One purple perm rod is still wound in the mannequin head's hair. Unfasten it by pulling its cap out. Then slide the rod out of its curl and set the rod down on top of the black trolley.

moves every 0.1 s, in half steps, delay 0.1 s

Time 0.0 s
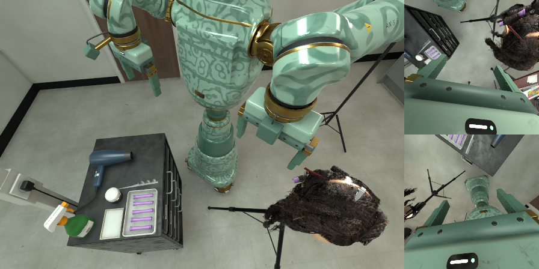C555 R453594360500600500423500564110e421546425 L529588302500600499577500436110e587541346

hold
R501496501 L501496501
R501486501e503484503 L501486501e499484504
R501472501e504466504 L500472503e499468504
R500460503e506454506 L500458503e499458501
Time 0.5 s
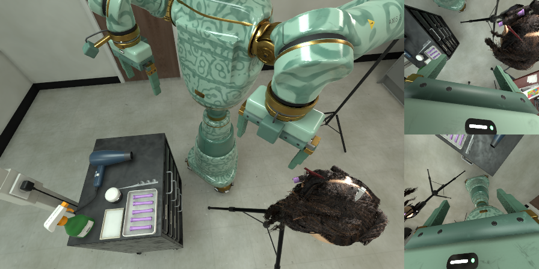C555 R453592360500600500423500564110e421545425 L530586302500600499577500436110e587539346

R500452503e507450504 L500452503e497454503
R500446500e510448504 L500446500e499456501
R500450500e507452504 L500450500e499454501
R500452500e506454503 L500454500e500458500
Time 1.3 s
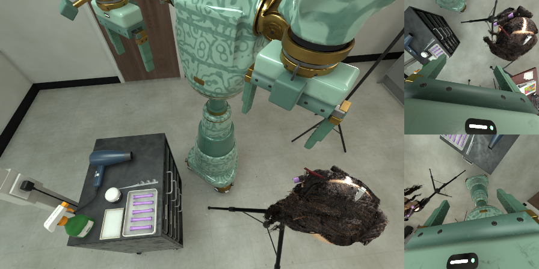C555 R453572360500600500423500564110e424525427 L530566302500600499577500436110e586521347

R500456500e504454501 L500456503e501456501
R500454500e503454503 L501454501e500458500
R500456500e501456501 L500456500e499454501
R501456501e501456501 L500456500e499454501
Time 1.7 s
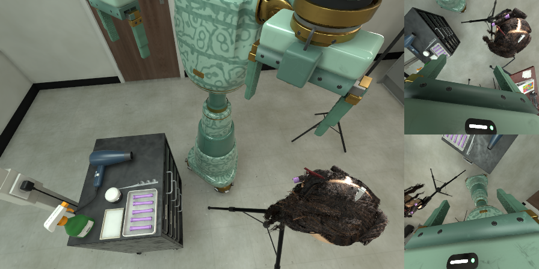C555 R453563360500600500423500564110e425515427 L530557302500600499577500436110e586511347

R499458501e501456501 L500458500e499454501
R499464501e499460501 L499464501e500458500
R500476500e496468499 L500476503e501466499
R501488501 L501488501
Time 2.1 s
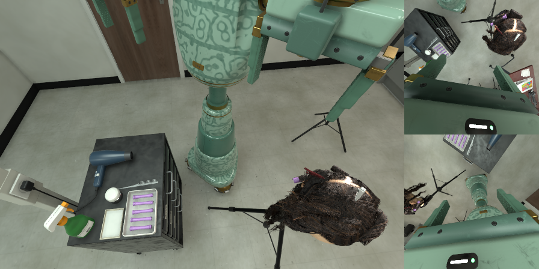C555 R453555360500600500423500564110e425506427 L529549302500600499577500436110e586502347

hold
hold
hold
hold
L510518507497506494496
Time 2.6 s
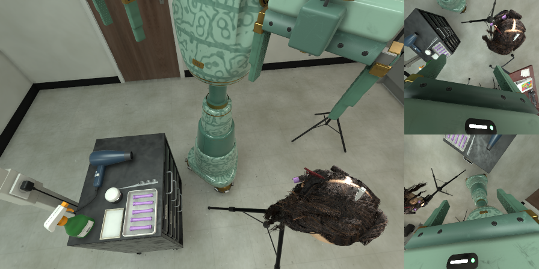C555 R453554360500600500423500564110e424504427 L530548302500600499577500436110e586500347

L524540512494514486488
L537560516492520479500
L544570517491522475493
L549576518491524472500e528532491
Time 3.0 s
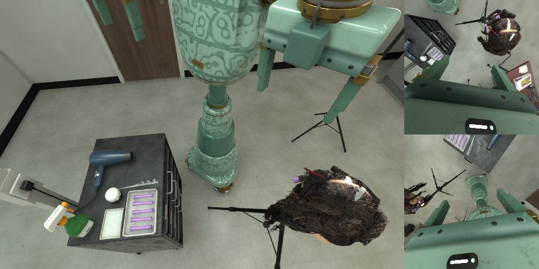C555 R453554360500600500423500564110e424504427 L534556304508600495570491430098e589502347

L547576520491526472493
L546576519489526473500
L546576519489526473493
L546576519491526472500e514536488
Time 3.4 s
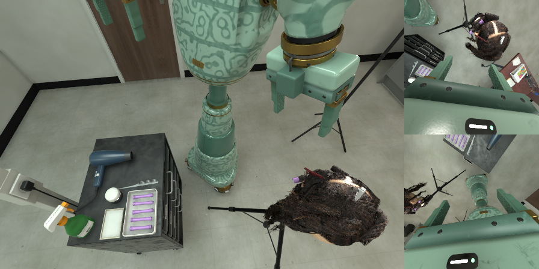C555 R453554360500600500423500564110e424504427 L544572307526595484553472420084e595509345

L546574519491524472492e511536486
L546574519491524472500e507536484
L544572517489526473493
R499500501 L546574519489526473500
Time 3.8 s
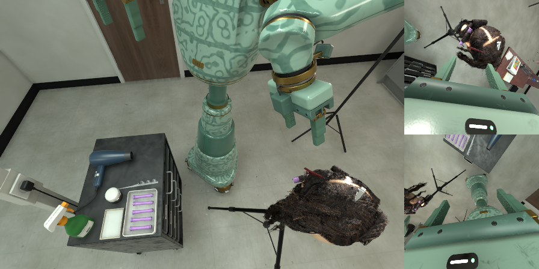C555 R453554360500600500423500564110e424504427 L553589311541587471530458415069e597516342

L544574517489524473493
L543574519491524472500e482534472
L541572517491526472493
L541572517489526473500
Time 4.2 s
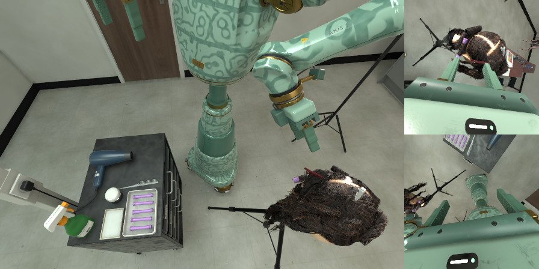C555 R453554360500600500423500564110e424504427 L563605314551575457505447415055e595523337

L540568516491524475496
L533556515492520479500
L523542511495516485500e468538478
L512522508
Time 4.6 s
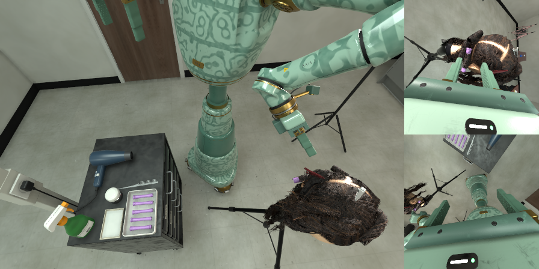C555 R453554360500600500423500564110e424504427 L571619317555561443480443420044e584531330

L504506504
hold
hold
L513504495502506507496
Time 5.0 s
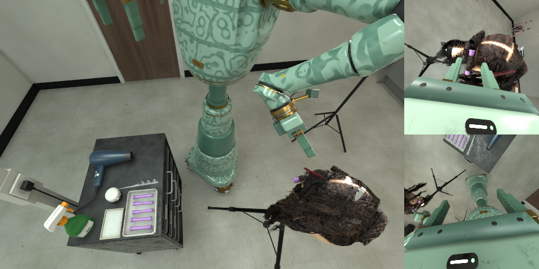C555 R453554360500600500423500564110e424504427 L572622318554559440476443421044e583534329

L525508488503512514491
L532514489505514521500e601494557
R506498503 L532518489505516524493
L532520484505518524500
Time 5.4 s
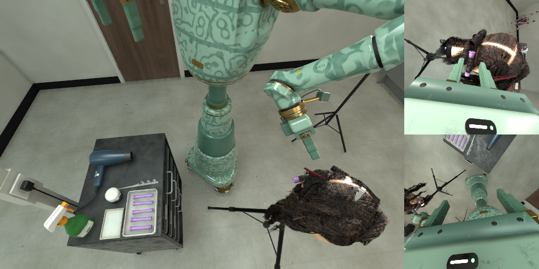C555 R452554360500600500423500564110e424504427 L575623316547564439475443422035e598535336

L533522476505516518500
L528522474503510511500
L519520477
L512512487501500501500
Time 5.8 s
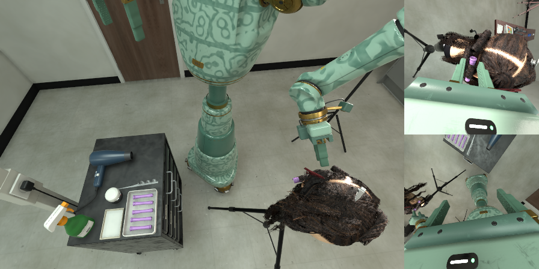C555 R453554360500600500423500564110e424504427 L582628312530571437475442423028e599525340

L506504497500500500497
L500500500500500500500
hold
hold
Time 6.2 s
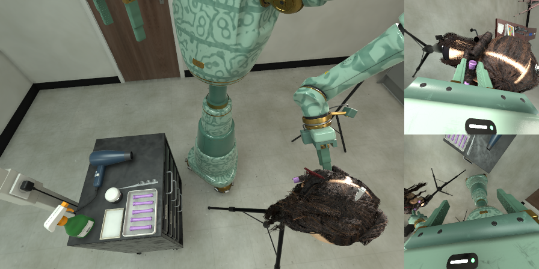C555 R453554360500600500423500564110e424504427 L585631309528572437475442423025e600526340

hold
hold
L500510489494510506500
L498520479492518512500
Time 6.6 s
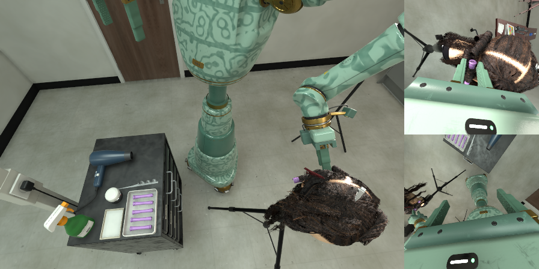C555 R453554360500600500423500564110e424504427 L584631309528572437475442422025e600526340

L499520480495518511500
L498512487496512507500
L498504493
L498502496499502501500
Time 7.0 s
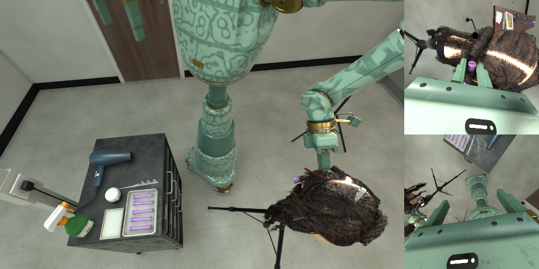C555 R453554360500600500423500564110e424504427 L584634306516571431471437428025e602528341

L500502497
L500502497500500500497
hold
hold
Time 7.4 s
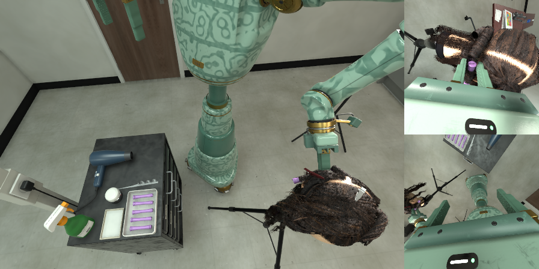C555 R453554360500600500423500564110e424504427 L584634306515570430471436429024e603528341

hold
L498500496500500500500
L498500496500500500487
hold
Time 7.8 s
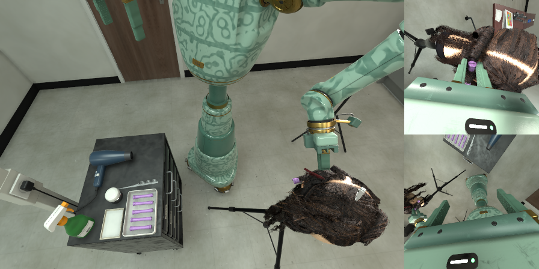C555 R453554360500600500423500564110e424504427 L584634306515571431471436429023e602528341

hold
hold
hold
hold
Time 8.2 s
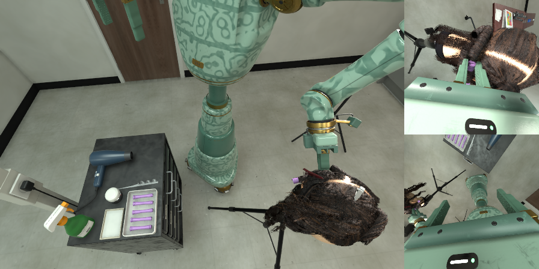C555 R453554360500600500423500564110e424504427 L584634305515570431471436429018e602528341

L501502499497494506500
L501502499491486516500
L501502499486480523500
L501500499487478526500
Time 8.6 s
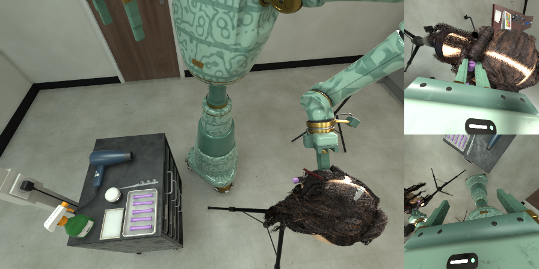C555 R453554360500600500423500564110e424504427 L584634305514569429477433430018e604530341

L501502499485478527500
L500502497485476527500
L500502497485476527500
L501502496485476527500
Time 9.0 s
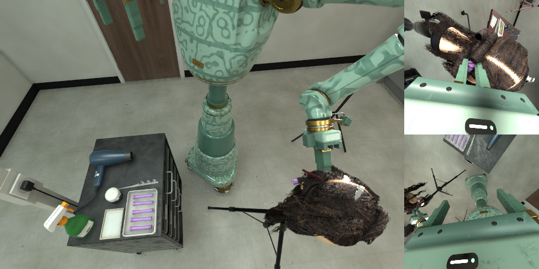C555 R453554361500600500423500564110e424504427 L584634306513564424500424436018e608533344

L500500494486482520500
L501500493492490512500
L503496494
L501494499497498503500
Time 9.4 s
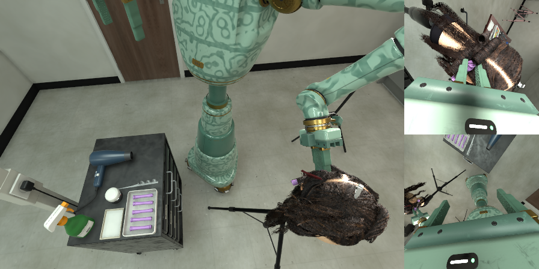C555 R453554361500600500423500564110e424504427 L583634306514561422517421441018e610536345

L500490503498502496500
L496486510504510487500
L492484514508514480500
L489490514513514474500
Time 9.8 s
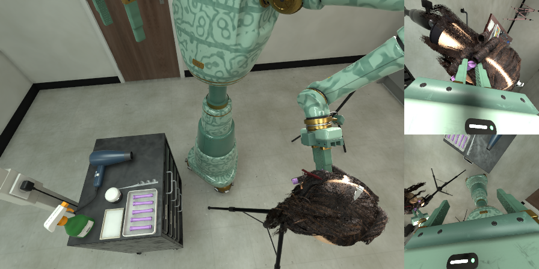C555 R453554360500600500423500564110e424504427 L583632307514562422512421439021e609534344

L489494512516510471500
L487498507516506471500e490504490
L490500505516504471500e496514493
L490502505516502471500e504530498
